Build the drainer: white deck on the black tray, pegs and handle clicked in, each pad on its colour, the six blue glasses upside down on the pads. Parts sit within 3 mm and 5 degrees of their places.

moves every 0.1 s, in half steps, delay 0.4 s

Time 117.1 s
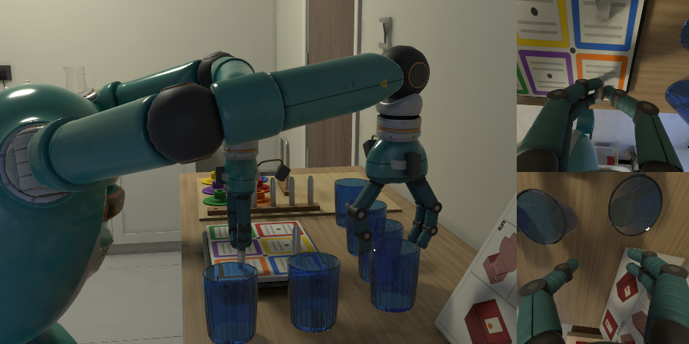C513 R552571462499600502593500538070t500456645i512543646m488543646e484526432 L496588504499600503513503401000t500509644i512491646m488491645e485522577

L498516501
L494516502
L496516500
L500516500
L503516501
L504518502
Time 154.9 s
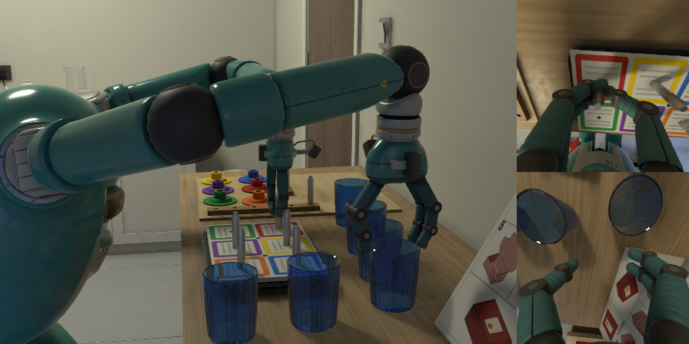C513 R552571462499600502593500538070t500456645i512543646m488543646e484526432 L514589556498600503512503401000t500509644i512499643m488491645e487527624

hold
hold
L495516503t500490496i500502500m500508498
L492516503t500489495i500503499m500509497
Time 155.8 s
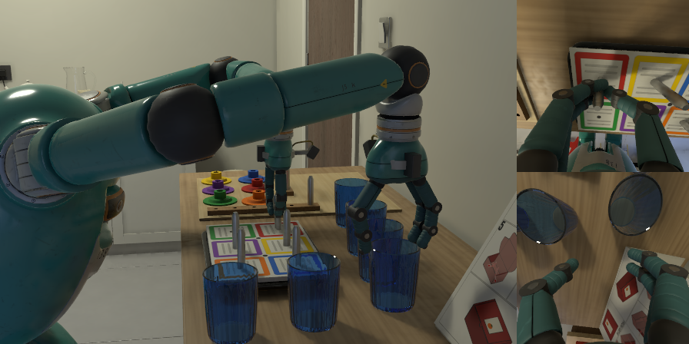C513 R552571462499600502593500538070t500456645i512543646m488543646e484526432 L513589556498600503512503401000t500508644i512499643m488491645e487527624

L492518503
L502518503
L510518505
L508520505
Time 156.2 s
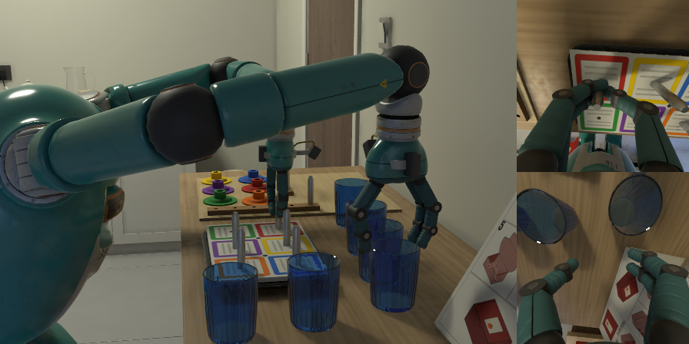C513 R552571462499600502593500538070t500456645i512543646m488543646e484526432 L514590556498600503512503401000t500508643i512499643m488491645e487527624

L502520503
L499520503
hold
hold
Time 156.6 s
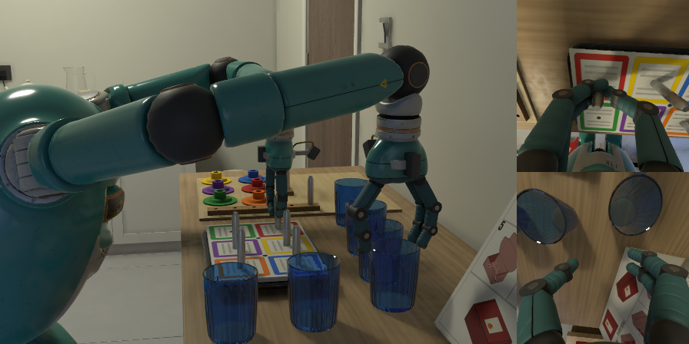C513 R552571462499600502593500538070t500456645i512543646m488543646e484526432 L514590556498600503512503401000t500508643i512500643m488491645e487528624

hold
hold
L500516504m500509497
Lt500496498i500497501m500505499
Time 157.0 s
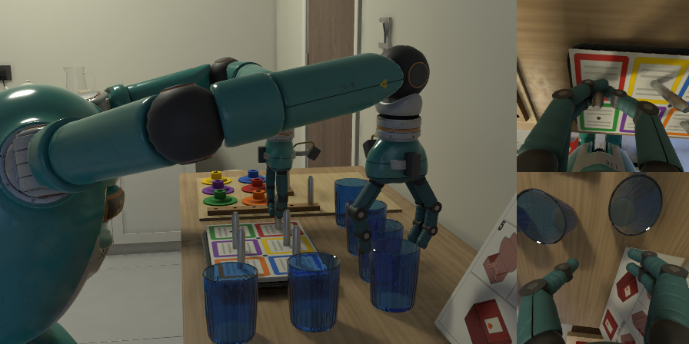C513 R552571462499600502593500538070t500456645i512543646m488543646e484526432 L514590556498600503512503401000t500508643i512500643m488491645e487528624

Lt500506501i500488503m500496501
L500514504t500512502i500481504m500490502
L500498507t500513502i500480504m500489501
L499472506i500482503m500491501
L499444503t500504500i500493501m500496500
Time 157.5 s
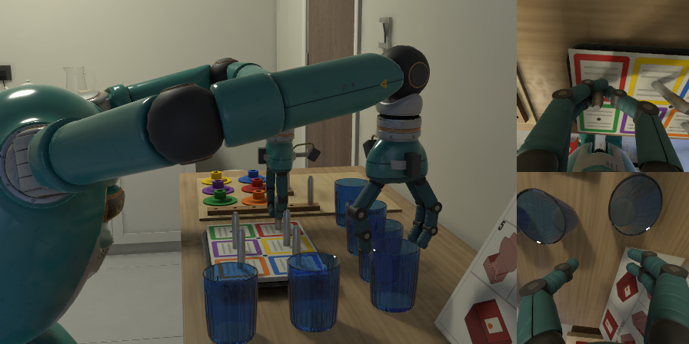C513 R552571462499600502593500538070t500456645i512543646m488543646e484526432 L514591556498600503512503401000t500509644i512499642m488490645e487528624

L498432501t500501500i500499500m500499500e489460497
L500442500i500502500m500501500
L500460500
L500480500
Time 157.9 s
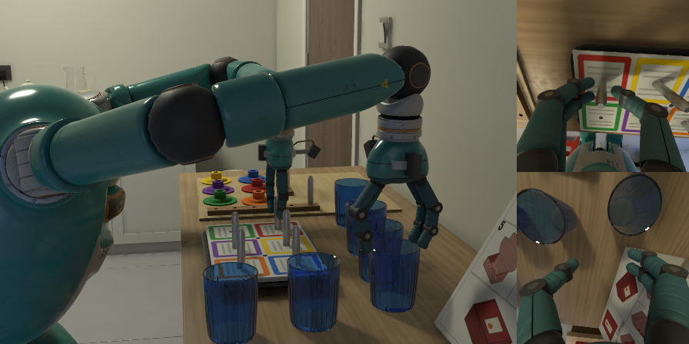C513 R552571462499600502593500538070t500456645i512543646m488543646e484526432 L513586557498600503512503401026t500522645i512478647m488479647e486526625

hold
hold
hold
hold
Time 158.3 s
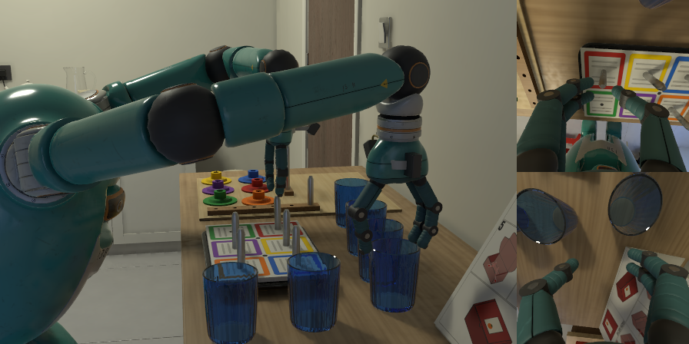C513 R552571462499600502593500538070t500456645i512543646m488543646e484526432 L513577557498600503512503401025t500522645i512479647m488480647e485521624

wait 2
L505498511
L512496526t500497500i500503500m500502500
L519494549499500498500t500497499i500503499m500503499
L528494570t500498500i500502500m500502500
L535494589497500499500t500498499i500502499m500502499
L540496600t500501500i500499500m500499500
L540500605499502498500t500498500i500502500m500502500
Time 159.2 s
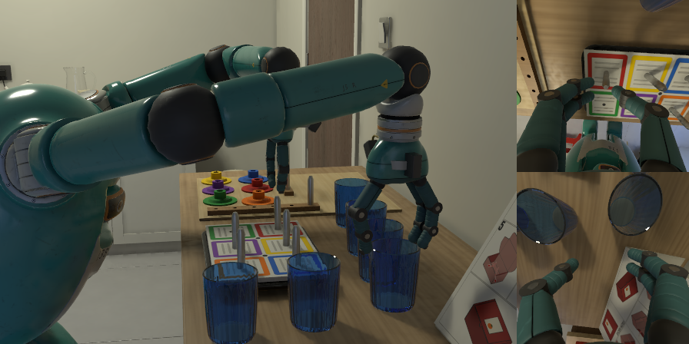C513 R552571462499600502593500538070t500456645i512543646m488543646e484526432 L515576559498600503513503401023t500521645i512480647m488480647e484520626

L540506605t500495498i500504499m500504499e473508550
L540512605499500498500t500492497i500506498m500506498e474508545
L539516599t500502501i500499501m500499501
L534518585499500498500t500504502
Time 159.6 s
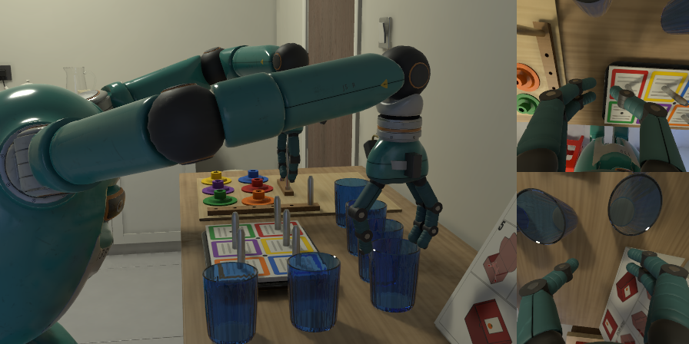C513 R552571462499600502593500538070t500456645i512543646m488543646e484526432 L523575580499600501512502401019t500519645i512482646m488482646e478523641

L527514566
L516510540i500498500
L507506519m500499500
L503502508
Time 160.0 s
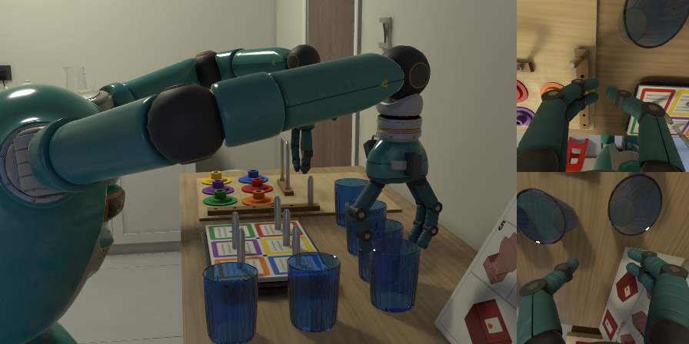C513 R552571462499600502593500538070t500456645i512543646m488543646e484526432 L531577602499600500512500401013t500515644i512485646m488485646e473526649

hold
L500500500
hold
hold
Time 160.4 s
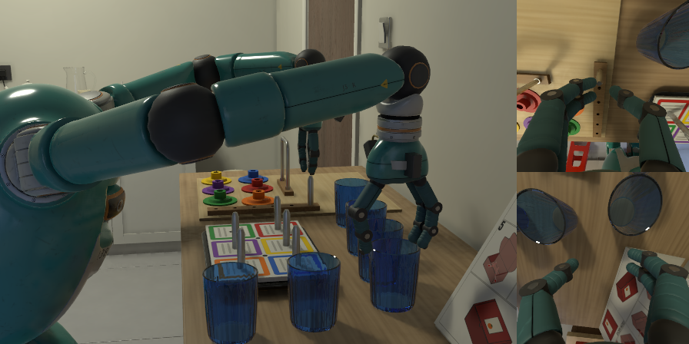C513 R552571462499600502593500538070t500456645i512543646m488543646e484526432 L534579609500600500512500401018t500518645i512483646m488483647e472527651

L500500500
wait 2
L500504500
L500510500
L501520502
L501528502t500497500i500504500m500505500
L501532502t500496500i500505500
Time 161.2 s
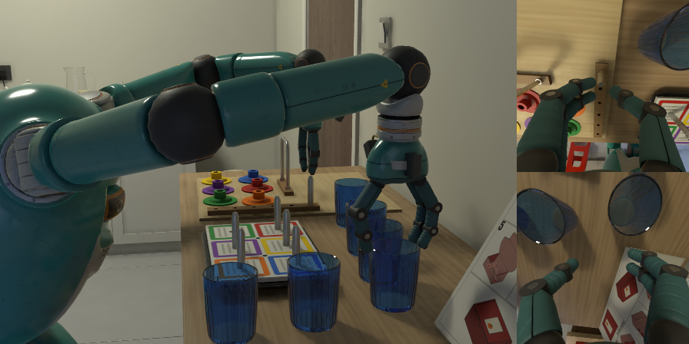C513 R552571462499600502593500538070t500456645i512543646m488543646e484526432 L534580609500600500512500401018t500518645i512482646m488483647e472527651

L500532500t500496500m500505500
L500522500t500496500i500505500m500506500
L500512500t500496500i500505500m500505500
Lt500496500i500505500m500506500
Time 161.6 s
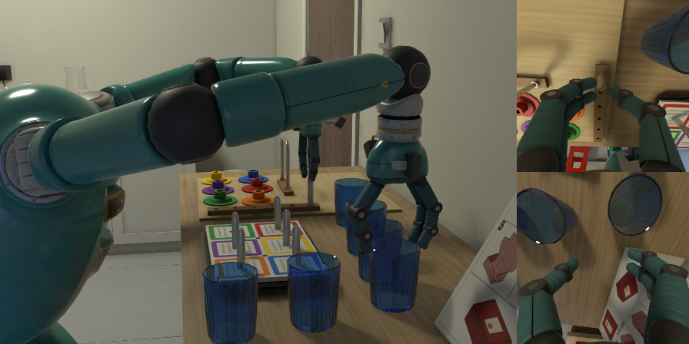C513 R552571462499600502593500538070t500456645i512543646m488543646e484526432 L534585610500600500512500401013t500516645i512485647m488486647e472529651

L500502500t500501500i500501500m500501500
Lt500497499i500502499m500503499
Lt500493497i500504498m500505497
L500496500t500491496i500506497m500506497
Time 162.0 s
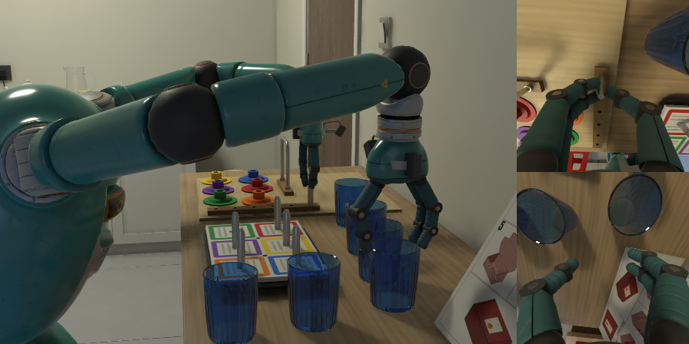C513 R552571462499600502593500538070t500456645i512543646m488543646e484526432 L534588610500600500512500401005t500512646i512489647m488491647e472531652

L499490498
L497480495t500492497i500507497m500505498
L490474488
L476470470
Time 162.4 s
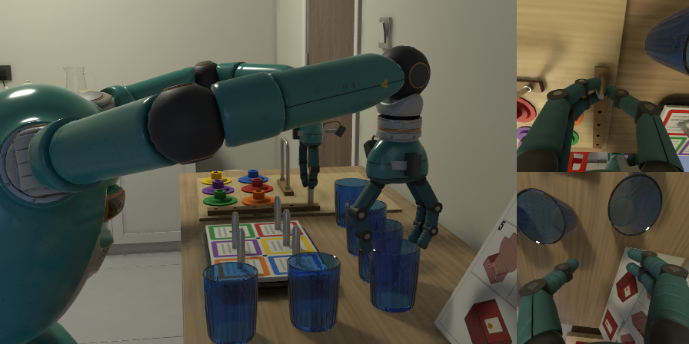C513 R552571462499600502593500538070t500456645i512543646m488543646e484526432 L534588610500600500512500401003t500511645i512490646m488493646e472531652

L463472452t500493497
L448476433503500501500e501478490
L437482419e504472483
L433488412
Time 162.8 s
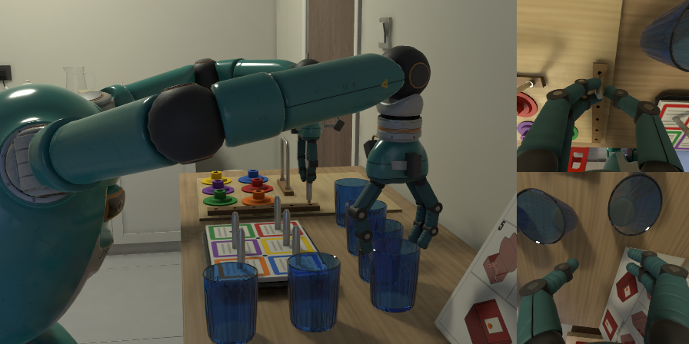C513 R552571462499600502593500538070t500456645i512543646m488543646e484526432 L532583607500600500512500401002t500510645i512490646m488493646e472529652

L430494412501500502500
L432498411
L432502411501500502500
L430504412503500501500
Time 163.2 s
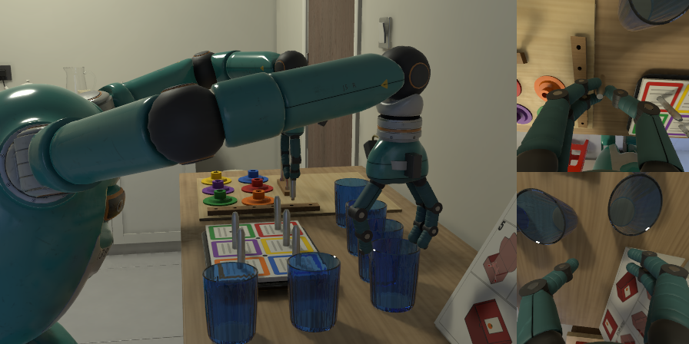C513 R552571462499600502593500538070t500456645i512543646m488543646e484526432 L519579590500600502512502401002t500510645i512490646m488493646e472524648

L430508412
L435512416501498502500e526488441
L442514423e524488440
L457512442
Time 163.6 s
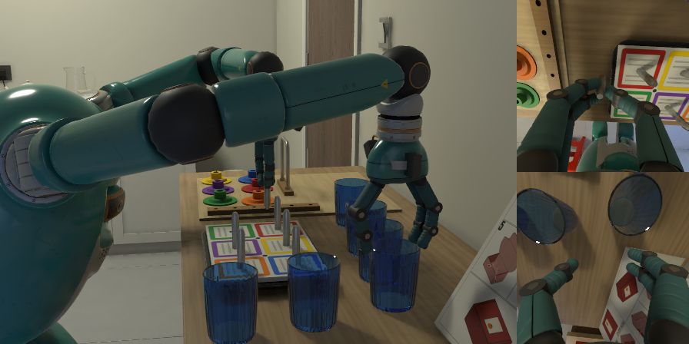C513 R552571462499600502593500538070t500456645i512543646m488543646e484526432 L504579571500600504512504401002t500510645i512490646m488493646e478521640

L468510461
L483506480500500500500
L495502492
hold
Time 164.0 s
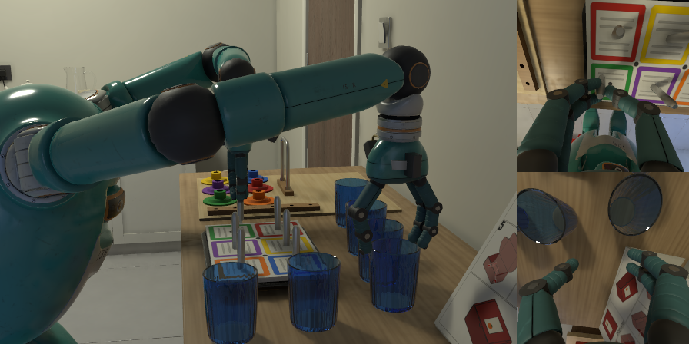C513 R552571462499600502593500538070t500456645i512543646m488543646e484526432 L492582555500600505512505401002t500510645i512490646m488493646e483519627

hold
hold
hold
hold
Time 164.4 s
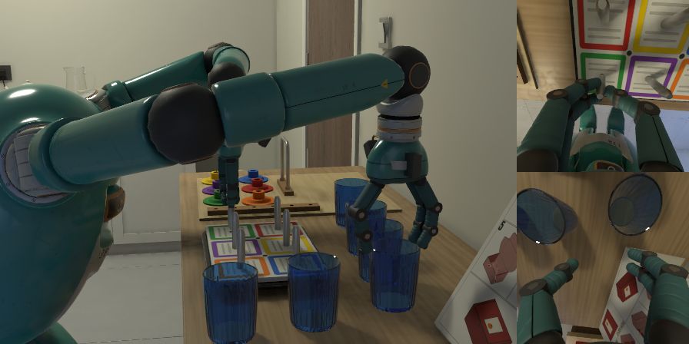C513 R552571462499600502593500538070t500456645i512543646m488543646e484526432 L490583553500600505512505401002t500510645i512490646m488493646e484519625

hold
L498502501
L498504501499500498500
L499504503
L499508503i500508497m500504499
L498510501
L499510498
L500510500
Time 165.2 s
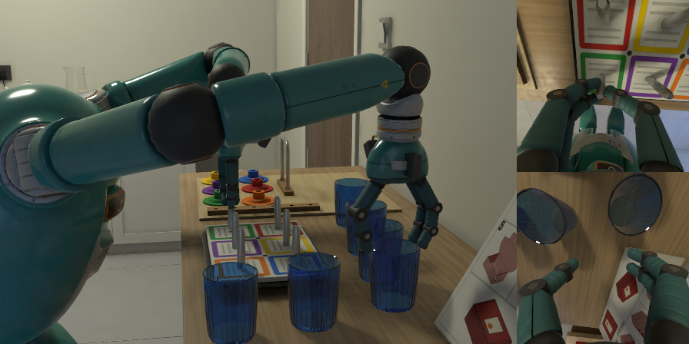C513 R552571462499600502593500538070t500456645i512543646m488543646e484526432 L490583553500600504513504401002t500510645i512490646m488493646e484519625

hold
hold
hold
hold
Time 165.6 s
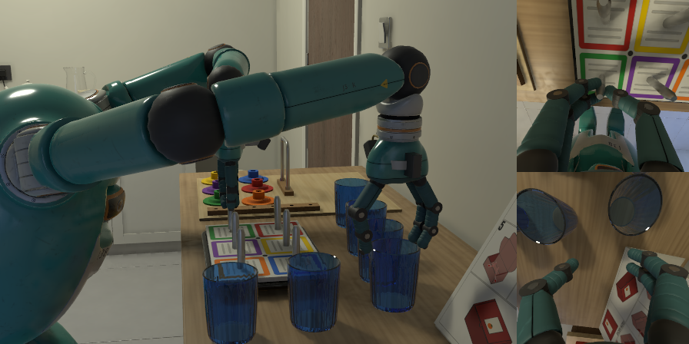C513 R552571462499600502593500538070t500456645i512543646m488543646e484526432 L489584553500600504512504401001t500510645i512490646m488493646e484520625

hold
L500504500
L500500500
L500496500
L501492502
L501492502
L500494500
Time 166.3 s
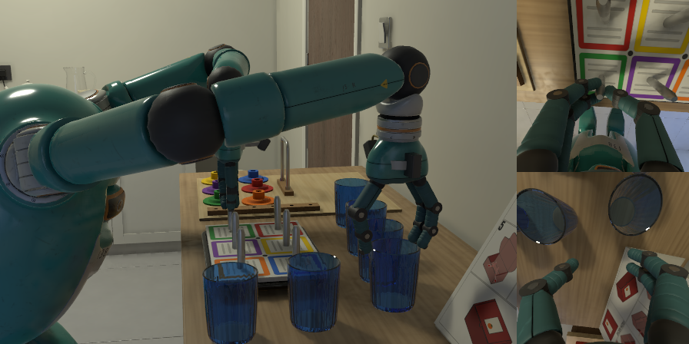C513 R552571462499600502593500538070t500456645i512543646m488543646e484526432 L489584553500600504513504401001t500510644i512490646m488493646e484520625

hold
hold
hold
hold
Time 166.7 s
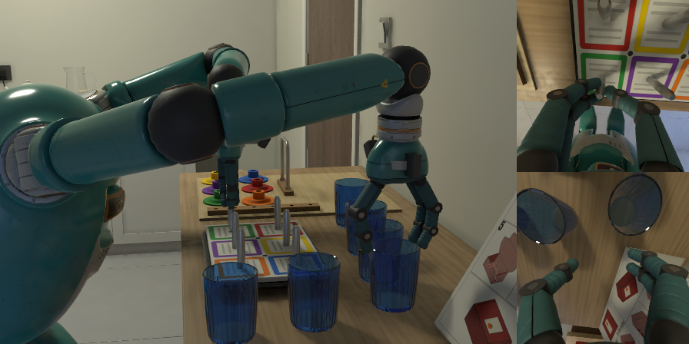C513 R552571462499600502593500538070t500456645i512543646m488543646e484526432 L489583553500600504513504401001t500510644i512490646m488493646e484519626

hold
L499500498
L499502498
L499506498
L500510500
L500510500
L500508500
L500508500
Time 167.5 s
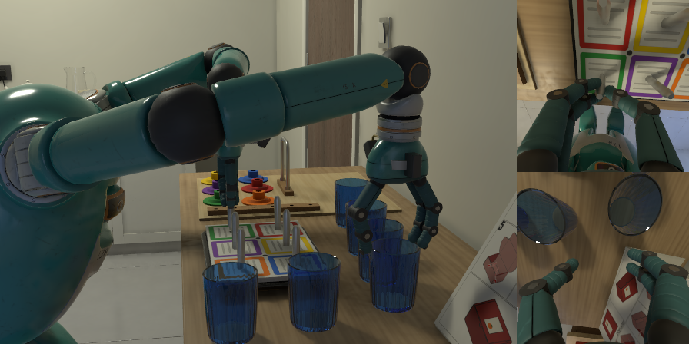C513 R552571462499600502593500538070t500456645i512543646m488543646e484526432 L489583553500600504513504401001t500510644i512490646m488493646e484520625

hold
hold
hold
hold
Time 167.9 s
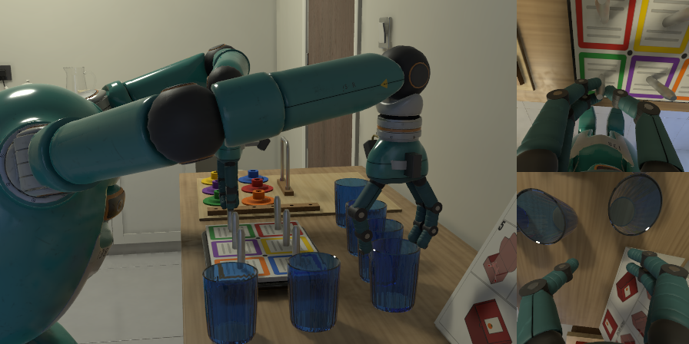C513 R552571462499600502593500538070t500456645i512543646m488543646e484526432 L489584553500600504513504401001t500510644i512490646m488493646e484520625

L499514503t500492497i500510496m500505498
L499522503
L498522504
L497520502i500507498m500506498
L501518502t500491496
L507518503
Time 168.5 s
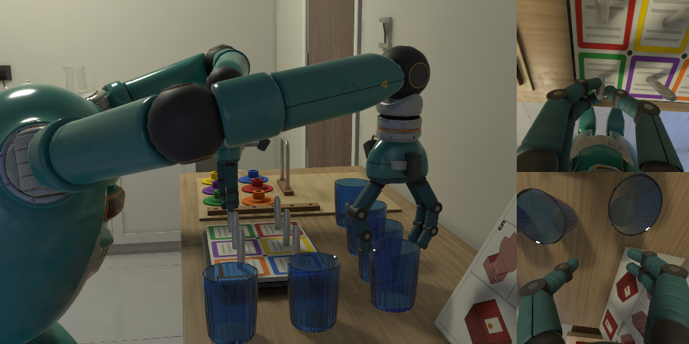C513 R552571462499600502593500538070t500456645i512543646m488543646e484526432 L489585553501600504513504401001t500510644i512491646m488494646e484521625

hold
hold
L497516502
L492516503
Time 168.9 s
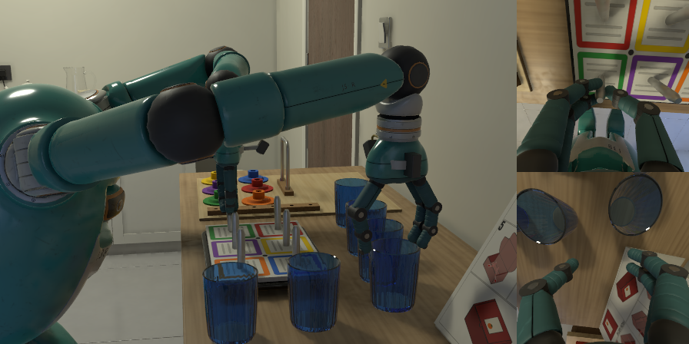C513 R552571462499600502593500538070t500456645i512543646m488543646e484526432 L489586553501600504513504401000t500510644i512492645m488495645e484521625

L498516504
L505516504
L507516503
hold
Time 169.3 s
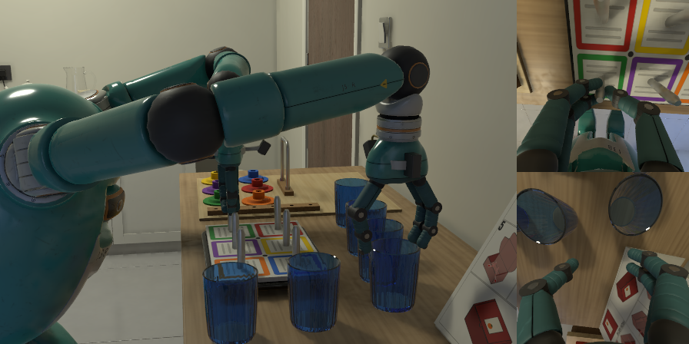C513 R552571462499600502593500538070t500456645i512543646m488543646e484526432 L489587553501600504512504401000t500510644i512492645m488495645e484521625

L497516502
L492516503
L498516504
L505516504
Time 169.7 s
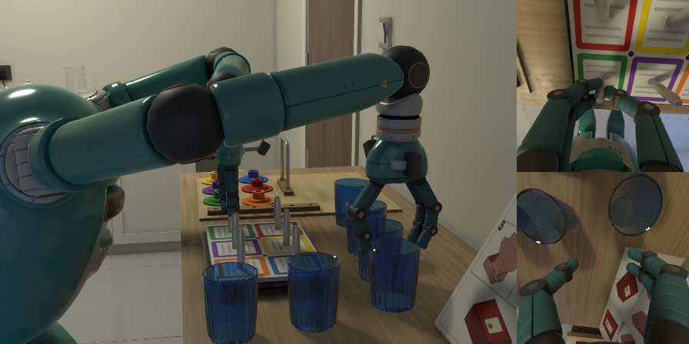C513 R552571462499600502593500538070t500456645i512543646m488543646e484526432 L490587553501600504512504401000t500510644i512492645m488495645e485522625

L507518503
hold
L499516503
L498516504
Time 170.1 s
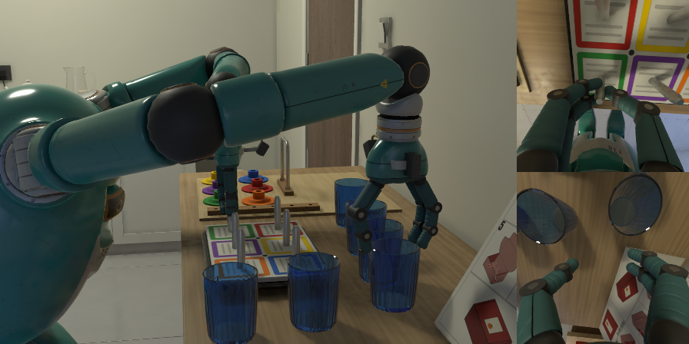C513 R552571462499600502593500538070t500456645i512543646m488543646e484526432 L489587553501600504512504401000t500510644i512492645m488496645e485522625

hold
hold
hold
L499516503t500494497i500505498m500501499
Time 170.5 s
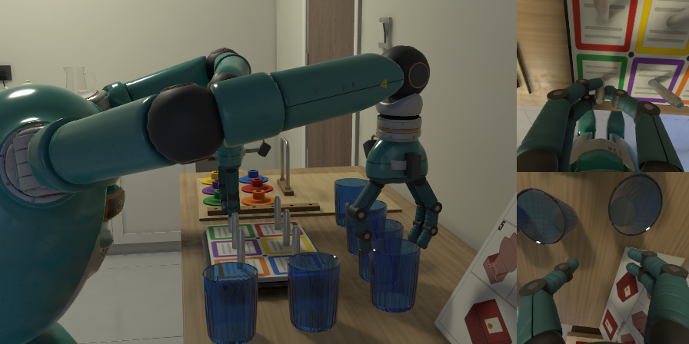C513 R552571462499600502593500538070t500456645i512543646m488543646e484526432 L489588553501600504512504401000t500509644i512492645m488497644e485522625

Lt500501500i500498500m500494501
L499518503t500509501i500491501m500486502
L499514506t500511502i500489502m500483503
L499494506t500511502i500489502m500483503e494488506
L499468506t500505501i500494501m500492501
L499446503i500498500m500498500
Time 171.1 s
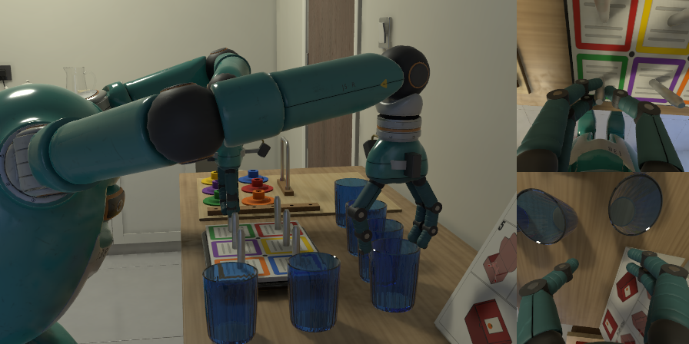C513 R552571462499600502593500538070t500456645i512543646m488543646e484526432 L489588553501600504512504401000t500511644i512491645m488496643e485523625

L500438500
L500450500
L500470500
L500486500
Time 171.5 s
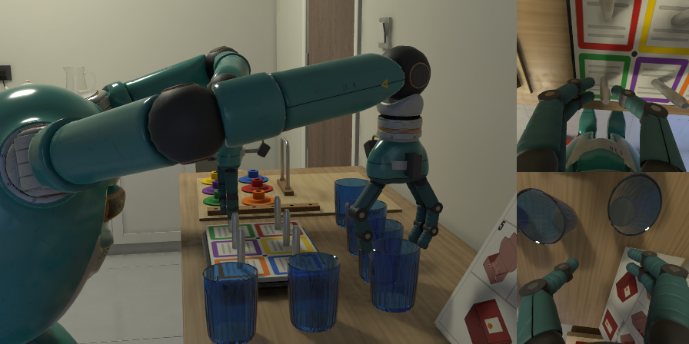C513 R552571462499600502593500538070t500456645i512543646m488543646e484526432 L489585554500600504512504401025t500522646i512479647m488479647e483519626

L500496500
hold
hold
hold
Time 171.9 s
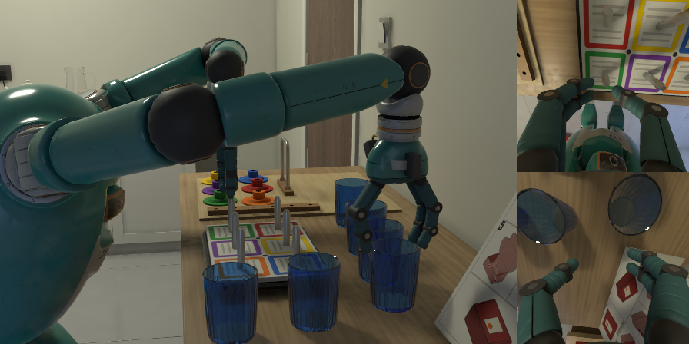C513 R552571462499600502593500538070t500456645i512543646m488543646e484526432 L489576554500600504513504401025t500522646i512480647m488480646e482516626

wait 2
L501502509497500499500
L502504518496500500500
L501510521494500502500
L501514516494500502500
L499516510
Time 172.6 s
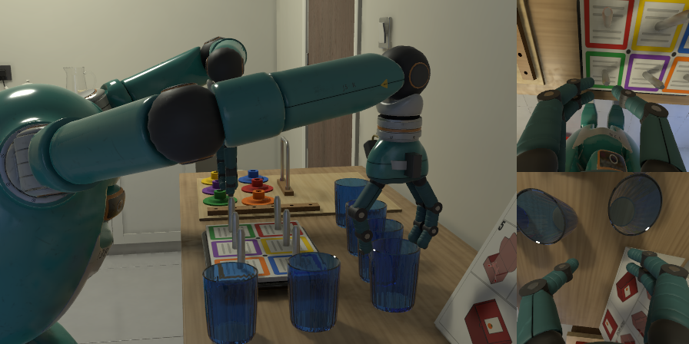C513 R552571462499600502593500538070t500456645i512543646m488543646e484526432 L489576554500600504513504401025t500522646i512480647m488480646e481516627

L499516506
L500512504
L500512507
L498516508
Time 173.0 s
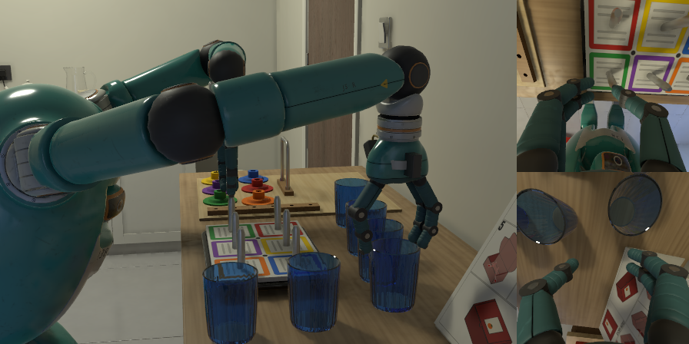C513 R552571462499600502593500538070t500456645i512543646m488543646e484526432 L489578558500600500513500401025t500522646i512480647m488480646e480518633

L497520507
L497528507
L498532504t500504502
L499528503t500507503
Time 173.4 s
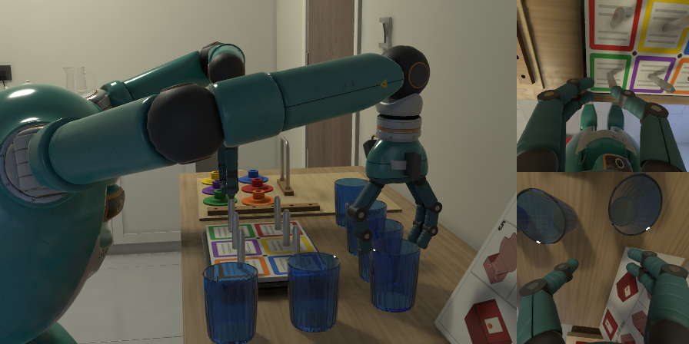C513 R552571462499600502593500538070t500456645i512543646m488543646e484526432 L489579558500600499512499401023t500520645i512480647m488480646e480519634

L499516503t500509504
L499502506t500510505
L499488503t500511505
L501480497e496480490
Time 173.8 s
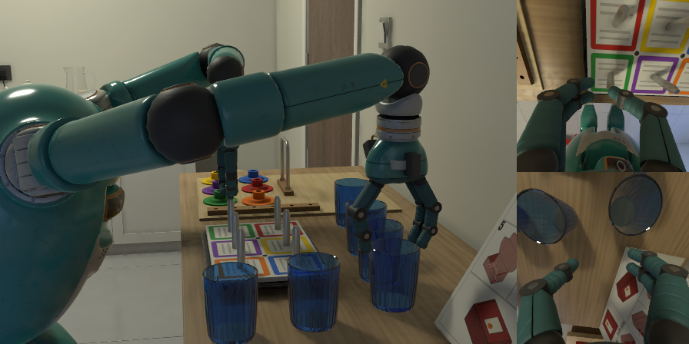C513 R552571462499600502593500538070t500456645i512543646m488543646e484526432 L489580559501600498513498401018t500515642i512480647m488480646e480520635

L499476491e497478488
L501480483t500497499
L502486477t500495498
L503494482
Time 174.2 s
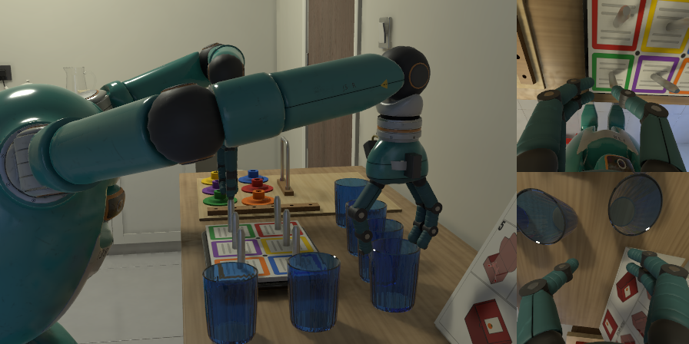C513 R552572462499600502593500538070t500456645i512543646m488543646e484526432 L489578559500600499513499401027t500524647i512480647m488480646e479518634

L503498489
hold
L500500500
hold
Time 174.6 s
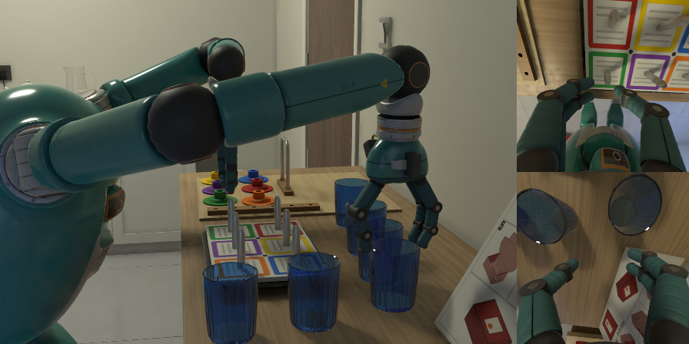C513 R552571462499600502593500538070t500456645i512543646m488543646e484526432 L489575555500600500512500401026t500523646i512480647m488480646e480516630

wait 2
R500496512499502498500 L505496511500502500500
R498492527499504498500t500505500i500495500m500496500 L509490525500504500500t500504500i500496500m500496500
R497484552500508496500t500512500i500488500m500488500 L517484549500508500500t500505500i500495500m500495500
R496480573497512492500t500512500i500488500m500488500 L525478569500510500500
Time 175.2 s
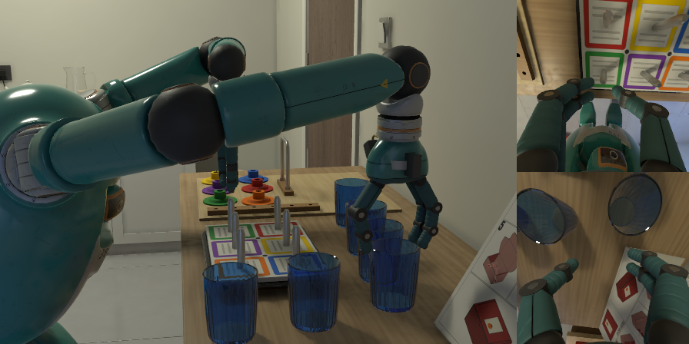C513 R552571462499600502593500538070t500456645i512543646m488543646e484526432 L489574555500600500513500401025t500522646i512480647m488480646e481516629

R496476595496514490500t500512500i500488500m500488500 L531474587500512500500
R494474608498516489500t500511500i500488500m500488500e522480538 L536472598500516500500
R494474610498518489500t500511500i500488500m500488500e524476546 L539474603502516499500e453506568
R494476610498518489500t500501500i500499500m500499500 L539476603502516499500e454504558
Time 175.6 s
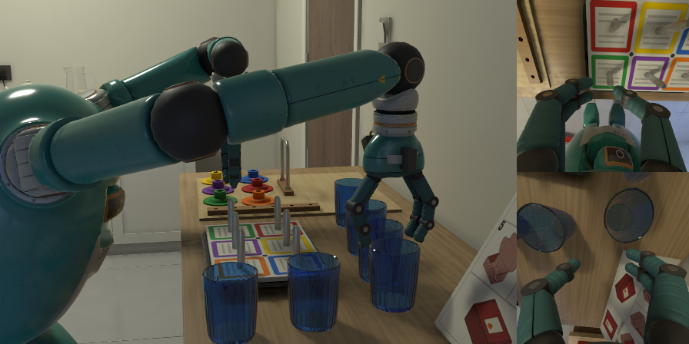C513 R552570467501600502594498535061t500461645i512539646m488539646e485525433 L491573560500600500509500400030t500524646i512477647m488477646e478516634

R495478612498518489500t500505499i500497499m500496499 L537482604502516499500e453506553
R495482612500518488500t500501500i500499500m500499500 L538486606500516500500
R493484613500518488500t500503500i500497500m500496500 L539490608500516500500
R493486613500518488500t500505499i500495499m500495499 L540492605502518499500
